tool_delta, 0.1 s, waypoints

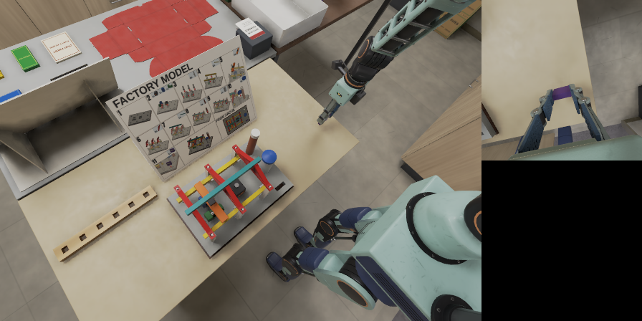R 387 669 480, 0 100 0, 76 0 64, 38. Base. Camera 741, 10 92 39, 99 -10 0

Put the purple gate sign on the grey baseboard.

R496483499500500499491 B500500500
